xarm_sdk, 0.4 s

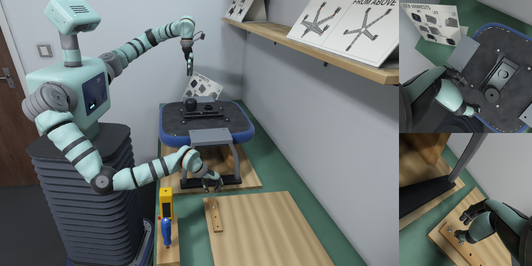R 584 -158 87, 0 0 -100, 95 30 0, 21, tips 13 23 104, 20 56 105, 5 56 105. L 440 269 453, 6 -67 -74, 7 -73 68, 52, tips 12 -7 104, 18 -72 105, 3 -71 105. Base. Camera 615 -918 767, -9 87 -48, 99 11 0
right.set_servo_cartesian([584.0, -157.6, 87.4, -179.8, 0.1, 107.5])
right.set_gripper_position(218)
right.move_thumb(12.6, 22.7, 104.4)
right.move_index(20.0, 55.9, 105.2)
right.move_middle(5.3, 56.0, 105.3)
left.set_servo_cartesian([440.1, 269.3, 452.5, 137.4, 0.0, 5.1])
left.set_gripper_position(546)
left.move_thumb(12.5, -7.1, 104.2)
left.move_index(18.0, -71.7, 105.2)
left.move_middle(3.0, -71.1, 105.0)
base.move(0.0, 0.0, 0.0)

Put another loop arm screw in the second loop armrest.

right.set_servo_cartesian([584.6, -156.7, 62.5, -179.9, 0.1, 107.4])
right.set_gripper_position(220)
right.move_thumb(12.7, 23.1, 104.1)
right.move_index(20.0, 55.8, 104.4)
right.move_middle(5.8, 56.1, 105.3)
left.set_servo_cartesian([440.2, 269.4, 452.5, 137.4, 0.0, 5.1])
left.set_gripper_position(544)
left.move_thumb(12.4, -7.2, 104.3)
left.move_index(18.4, -72.1, 104.9)
base.move(0.0, 0.1, 0.0)
